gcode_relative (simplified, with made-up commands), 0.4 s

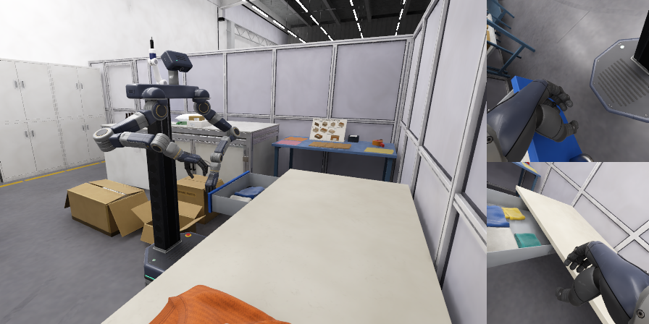R 406 -285 964, 14 24 -96, 75 60 26, 44, tips 15 17 124, 21 77 125, 4 76 125, -12 77 122, -27 79 109. L 248 65 714, 4 30 -95, -1 96 30, 27, tips 15 -26 124, 21 -68 125, 4 -68 125, -13 -68 121, -26 -71 109. Base. Camera 1167 -1269 1346, -44 86 -25, 89 46 1

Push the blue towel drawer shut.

T2 G91 G1 X39.0 Y0.4 Z-5.4 A-3.5 B-5.9 C1.6 S27.2
